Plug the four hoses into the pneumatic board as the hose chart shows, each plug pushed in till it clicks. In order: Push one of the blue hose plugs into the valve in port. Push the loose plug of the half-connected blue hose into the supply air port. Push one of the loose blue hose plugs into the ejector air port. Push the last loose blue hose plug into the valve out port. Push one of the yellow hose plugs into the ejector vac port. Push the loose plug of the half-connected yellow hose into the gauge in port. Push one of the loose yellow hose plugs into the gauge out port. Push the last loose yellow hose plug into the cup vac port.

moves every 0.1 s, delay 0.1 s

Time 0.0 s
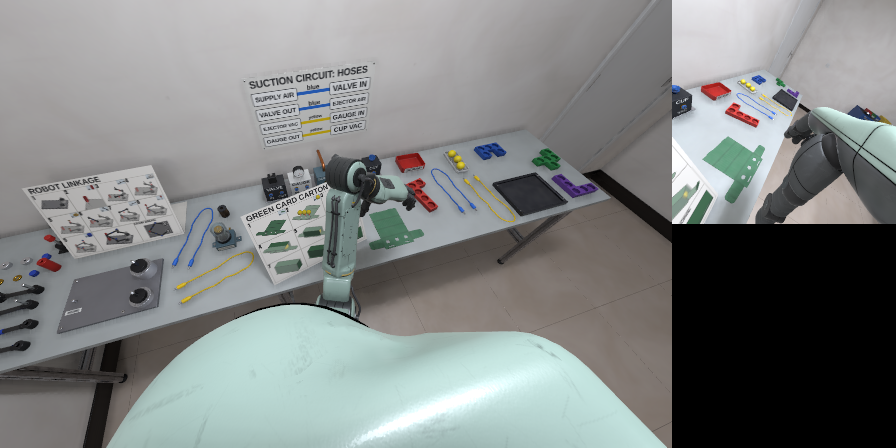C555 R535643367506599513594490533115t519487648i527625649m505626650r484626645e498654288 E471555

hold
R495503497501494499500t500503501i500496501m500496500r500496500
R488507492503485498500t500507501i500493501m500493500r500493500
R481510489504477497500t500510501i500491501m500490500r500490500
R477513488505472496500t500511500i500490500m500489500r500490500
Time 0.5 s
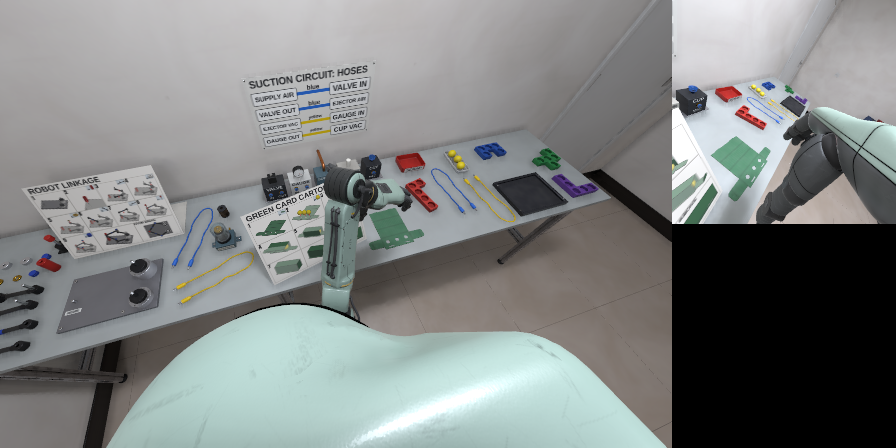C555 R532645364506598516588487547108t520492649i527619650m505620650r484621645e498656282 E471555

R476516488505470495500t500510500i500490500m500489500r500489500
R476517490504470495500t500510500i500490500m500489500r500489500
R476517492503470495500t500511500i500490500m500489500r500489500
R475517492503470494500t500511500i500490500m500489500r500489500
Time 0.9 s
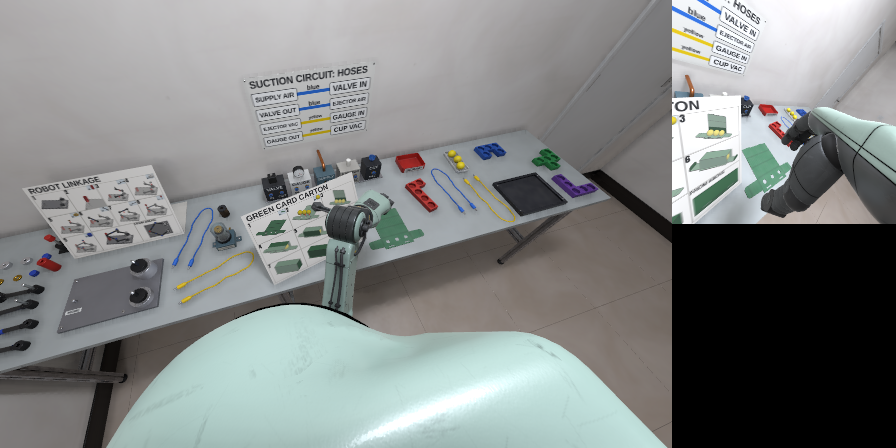C555 R521651361505597524557478579082t520505649i527606650m505606650r484607645e496662261 E471555

R474517491503470494500t500510500i500490500m500489500r500489500
R473516490502470494500t500510500i500490500m500489500r500489500
R472513489501471493500t500510500i500490500m500489500r500490500
R471512488501471493500t500509500i500489500m500489500r500489500
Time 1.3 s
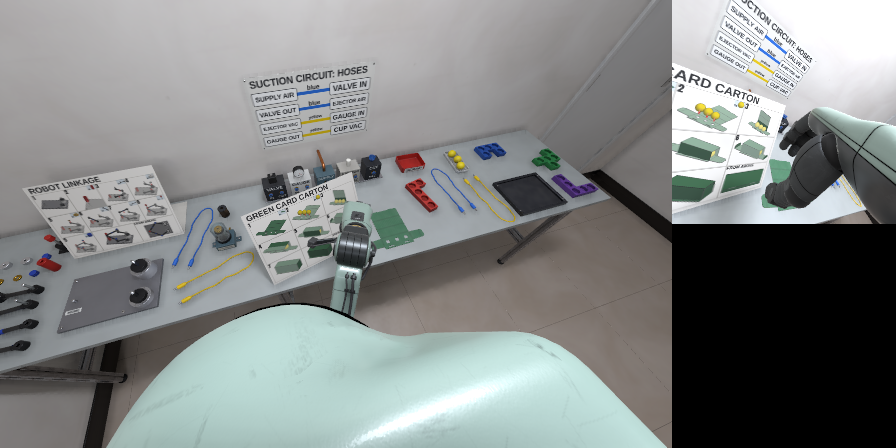C555 R510658357503596528514471595055t520518649i527593650m505592650r484593645e494664246 E471555

R470511486500470493500t500509500i500489500m500489500r500489500
R469509484500470493500t500510500i500493500m500495500r500495500
R468508483499470494500t500499500m500499500r500496500
R467509481499470494500t501510498i500491498m500496499
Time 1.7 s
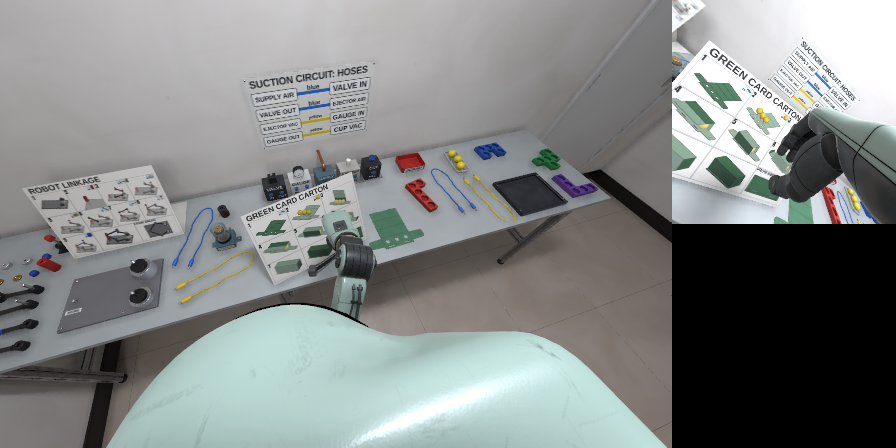C555 R496663350501595530468472591033t520530649i527582650m505581650r484582646e492664239 E471555

R467509480499469494500t500501500i500498500m500498500
R467510479498469494500t500503500i500498500m500499500
R467511478498470494500t501512497i500494498m500496499
R466513478498470495500t500501500i500501500m500499500
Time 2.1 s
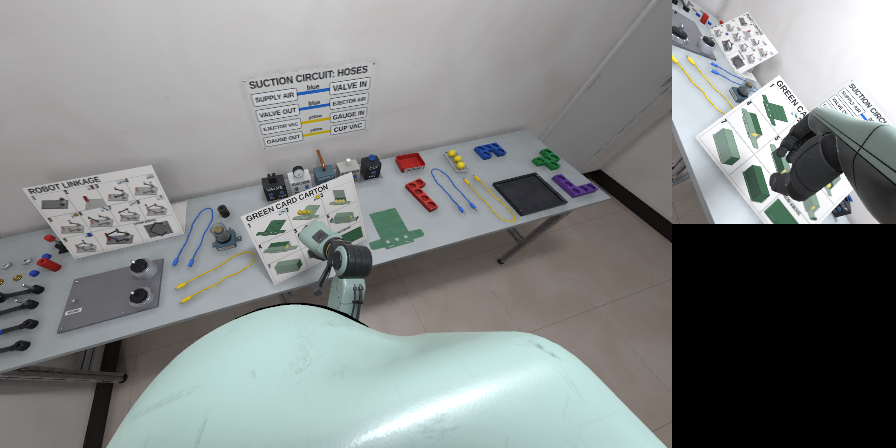C555 R481667341498596528429479567027t520532649i527578650m505580650r484580645e492664238 E471555

R465515476497469496500m500500501
R465516475497469496500m500502501
R464519473498469496500
R463521471498469497500
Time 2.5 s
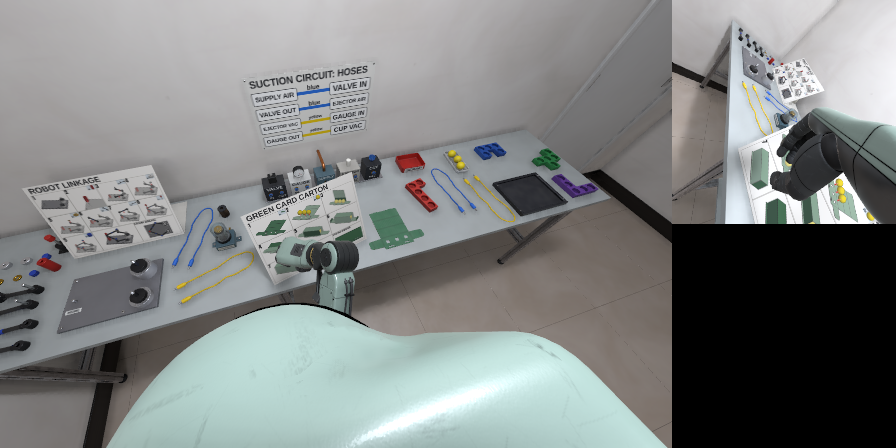C555 R466673330494597524405487529026t520534648i527578650m505579650r484580645e493664239 E471555

R462523469498469497500
R462525467498469497500
R463526463498469497500
R466527460498470497500
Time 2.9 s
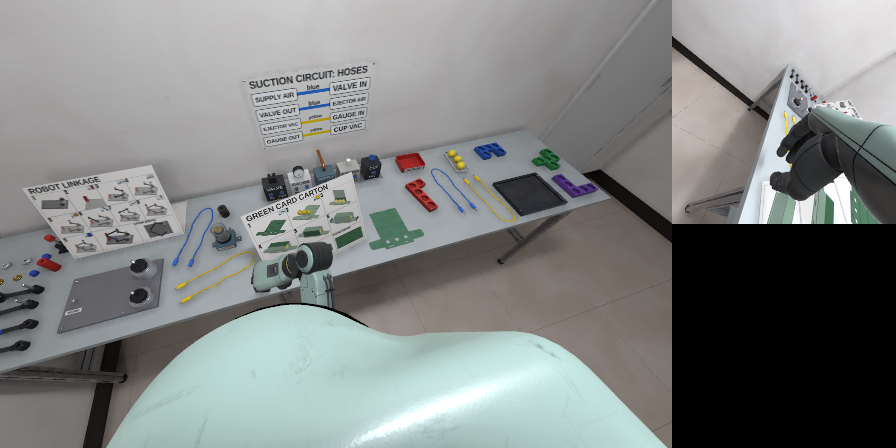C555 R449684316490598519402493483027t520533649i527579650m505579650r484580645e494664238 E471555

R472525460499472498500
R480521462499475499500
R487515467499480499500
R493511475499485499500
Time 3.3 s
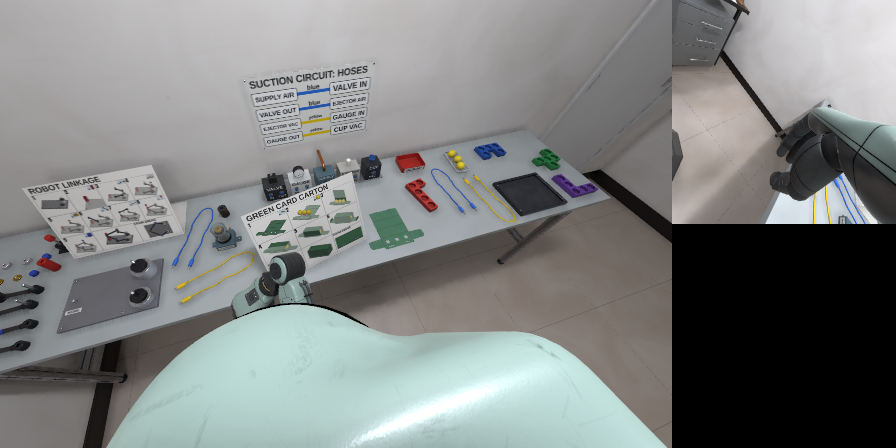C555 R438694299488598513416497446027t520533649i527579650m505579650r484580645e496664236 E471555

R497506486499491500500
R499503495
R500501499
hold
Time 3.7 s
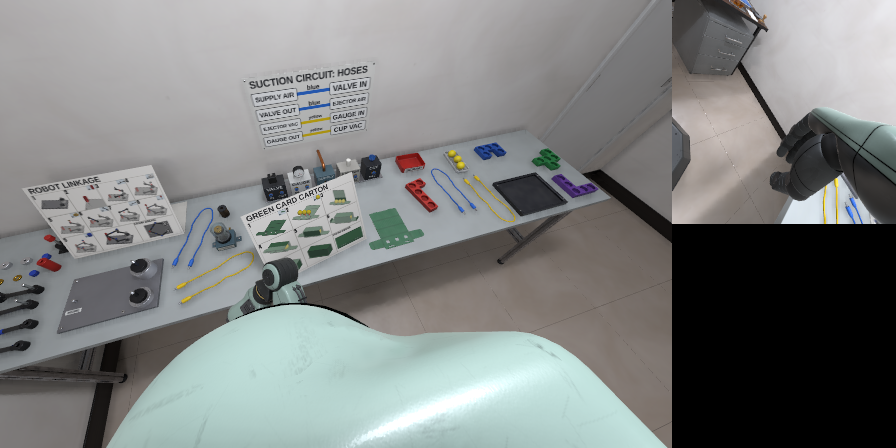C555 R436696294487598512422497437027t520533649i527579650m505579650r484580645e497664234 E471555

hold
R500497500
R500491500e500492500
R500484500e500483500
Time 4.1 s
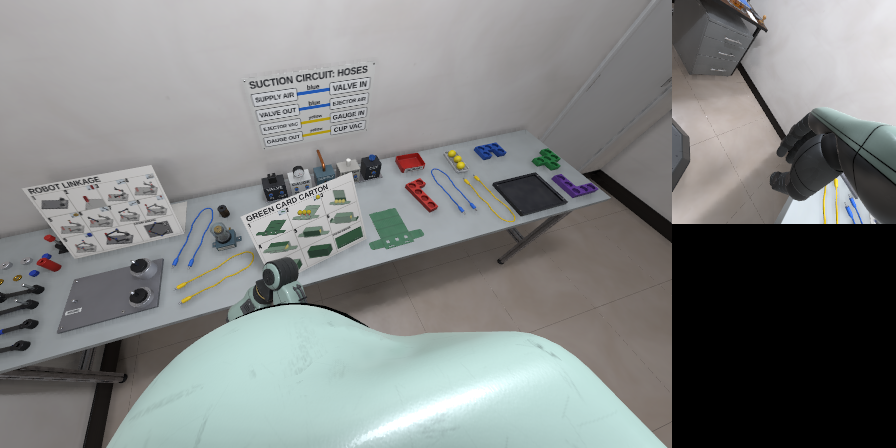C555 R436695294487598511422497437027t520533649i527579650m505579650r484580645e497664234 E471555

R500478500e500479500
R500475500e500479501
R499476500e500479501
R499478500e500479501
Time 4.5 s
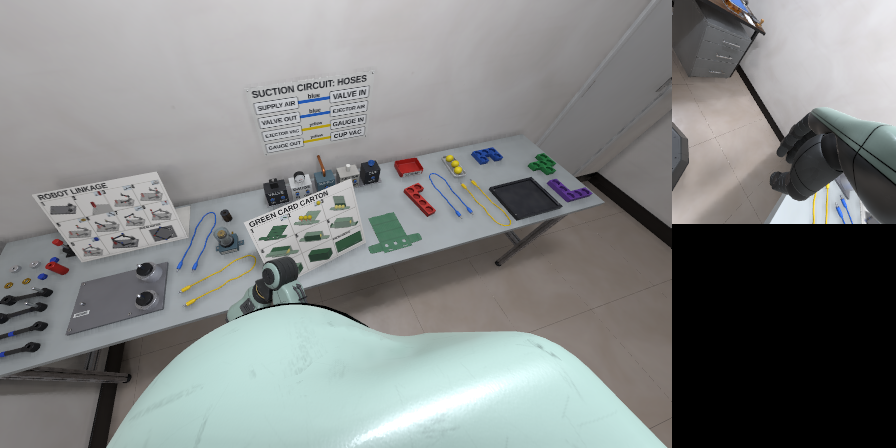C555 R436695294487598512422497437027t520533649i527579650m505579650r484580645e497665235 E471555

R500479500e500479500
R500479500e500479500
R500480500e500479500
R500482500e500479499
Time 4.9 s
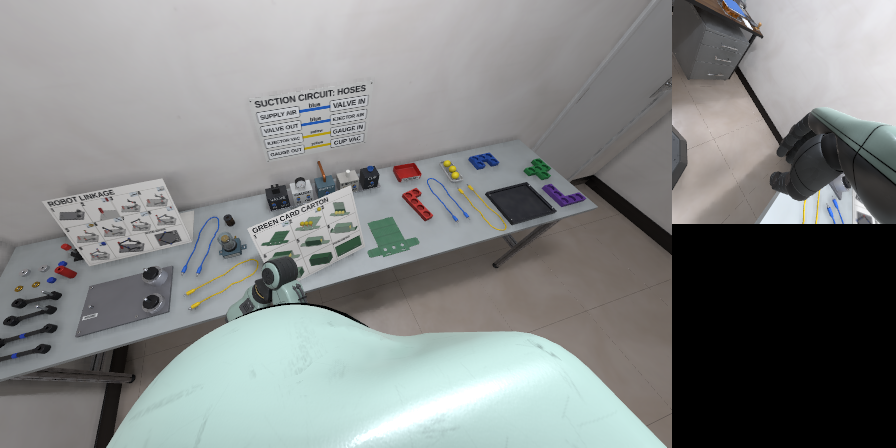C555 R436694294487598511422497437027t520533649i527579650m505579650r484580645e497665235 E471555

R500488500e501481498
R500495500
hold
hold
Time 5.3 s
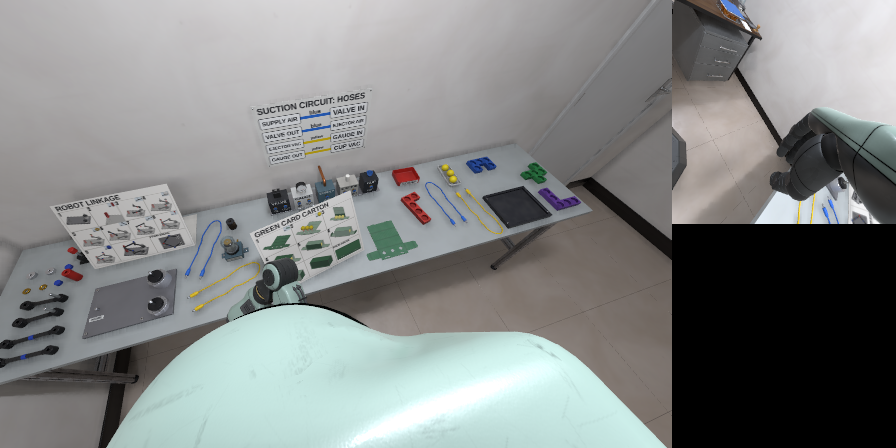C555 R436696294487598511422497437027t520533649i527579650m505579650r484580645e497664234 E471555

hold
hold
B500500497
B500500490
B500500480
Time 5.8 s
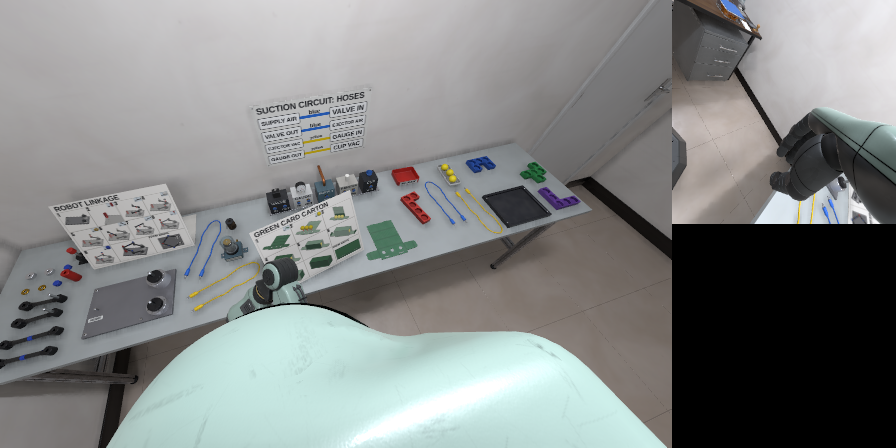C555 R436696294487598511422497437027t520533649i527579650m505579650r484580645e497664234 E471555

B500500471
R501500500 B500500462
B500500455
B500500448
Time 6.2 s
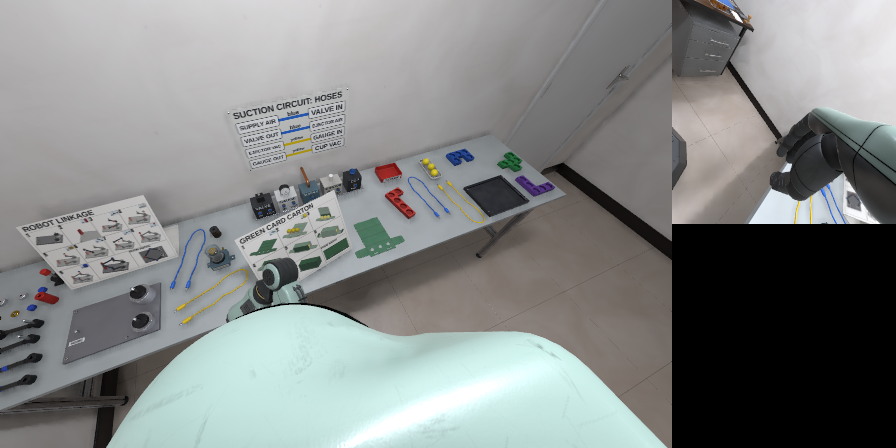C555 R436696294487598511422497437027t520533649i527579650m505579650r484580645e497664234 E471555

R500500501 B500500443
B500500439
B500500437
R501499500 B500500436
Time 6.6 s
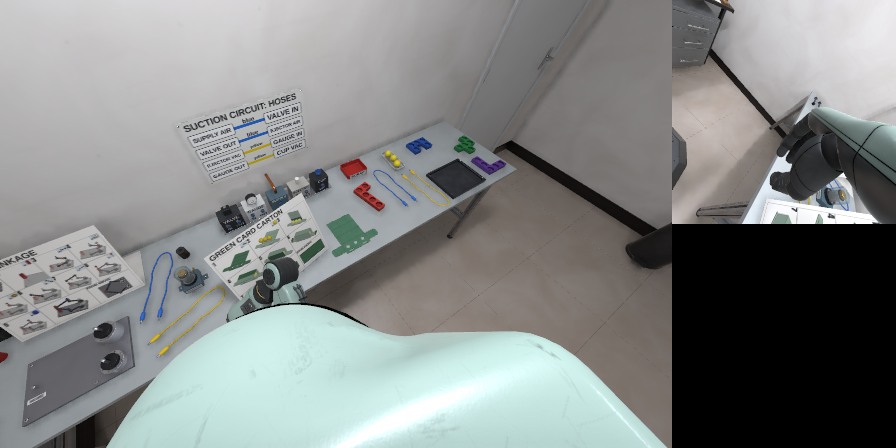C555 R436696294487598511422497437027t520533649i527579650m505579650r484580645e496664234 E471555

B500500437
B500500440
B500500444
B500500449
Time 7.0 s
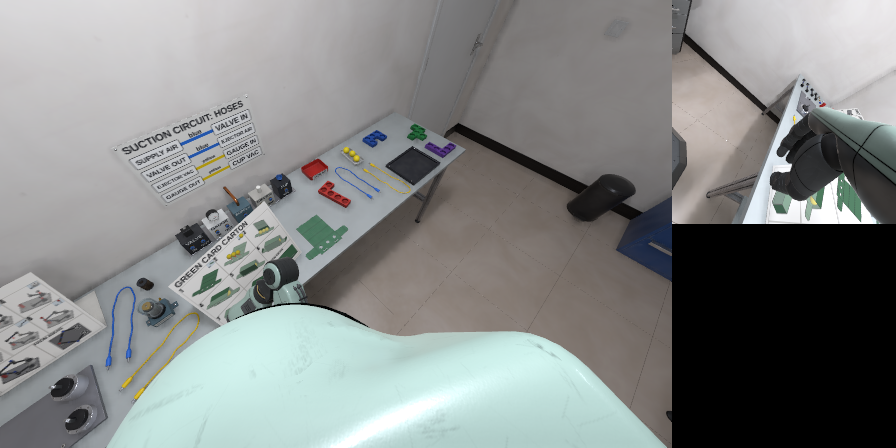C555 R437696294487598511422497437027t520533649i527579650m505579650r484580645e496664234 E471555

B500500454
B500500462
R499500499 B500500471
B500500481
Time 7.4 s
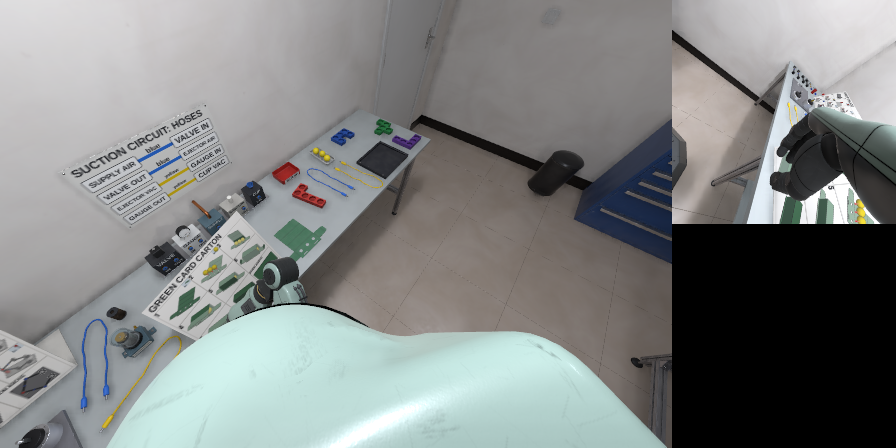C555 R437696294487598511422497437027t520533649i527579650m505579650r484580645e496664234 E471555

B500500490
B503500501
B512500514
B523501527
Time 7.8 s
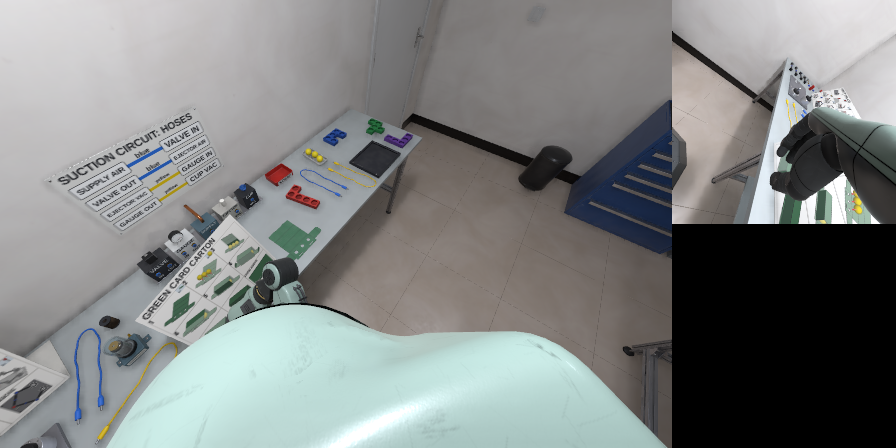C555 R436696294487598512422497437027t520533649i527579650m505579650r484580645e497664235 E471555

B533501539
R497502503 B541502546
B547502554
B550503557
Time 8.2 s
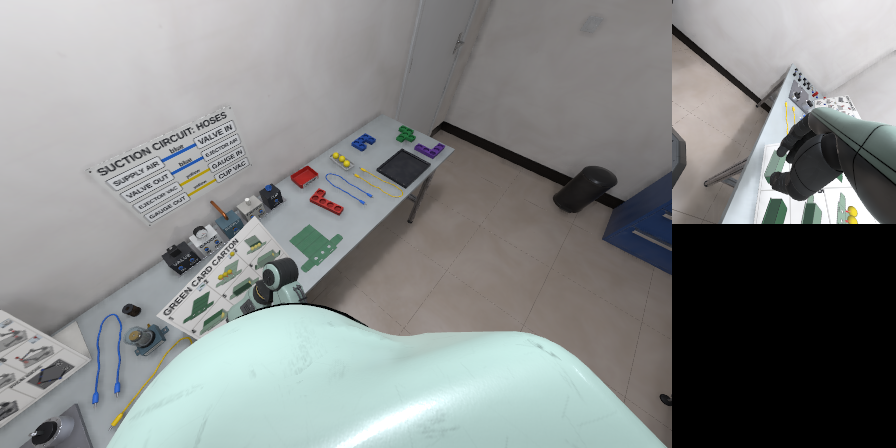C555 R436696293487598511422497437027t520533649i527579650m505579650r484580645e498664232 E471555

R499500499 B550503558
B548502554
B543502548
B536502541
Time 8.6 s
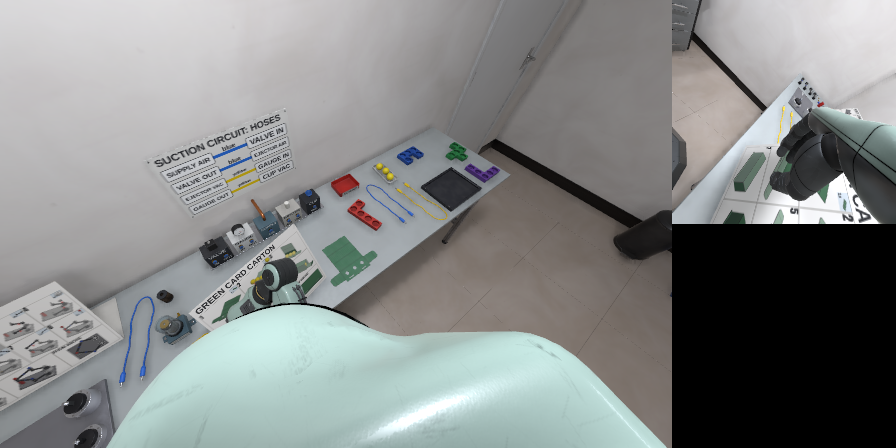C555 R436696293487599511422497437027t520533649i527579650m505579650r484580645e498664232 E471555

B527501530
B515501515
R502498498
R503498498
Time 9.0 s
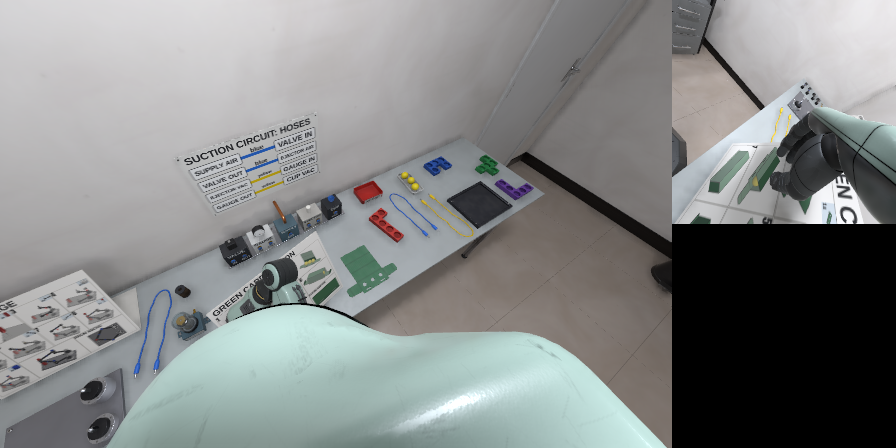C555 R437696293487599511422497437027t520533649i527579650m505579650r484580645e498664233 E471555

hold
hold
hold
hold
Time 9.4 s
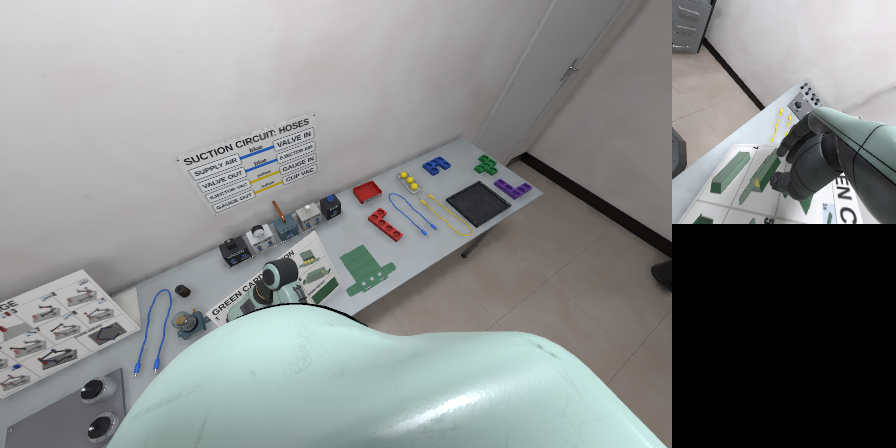C555 R436696294487598511422497437027t520533649i527579650m505579650r484580645e497664235 E471555

hold
hold
B500500500 E505500
E525500
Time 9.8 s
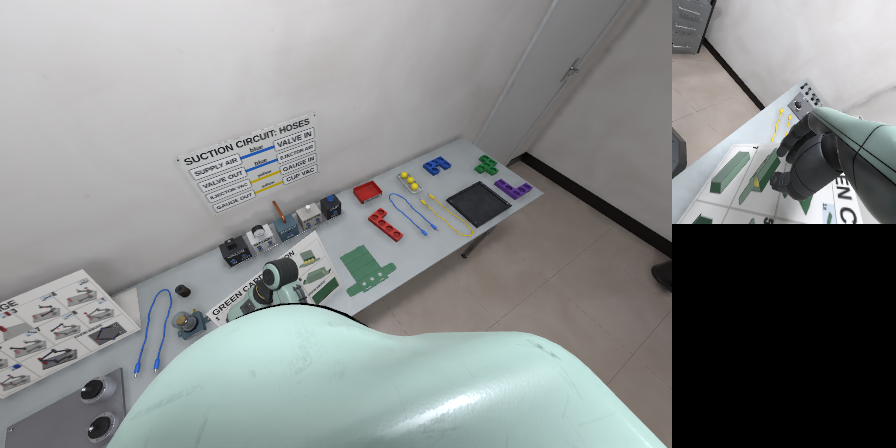C555 R436696294487598511422497437027t520533649i527579650m505579650r484580645e496664235 E472555

E556499
E590499
E615498
E627498
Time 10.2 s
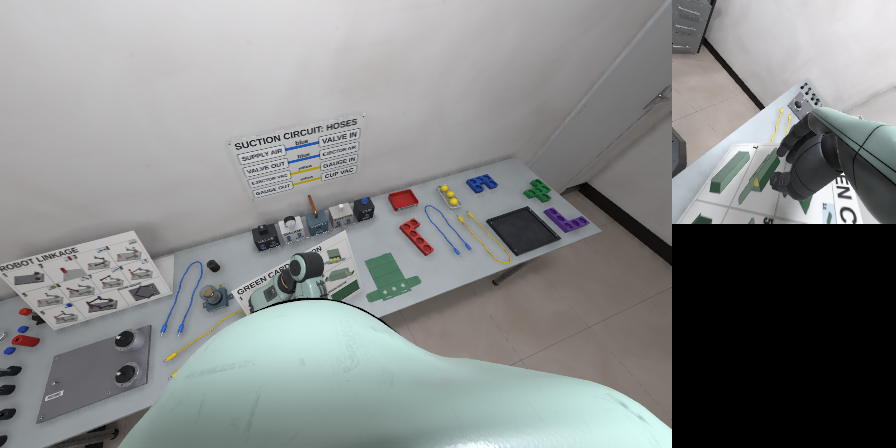C555 R454696307490598514409497459027t520533649i527579650m505579650r484580645e498664235 E486555

E623498
E603499
E569499
hold
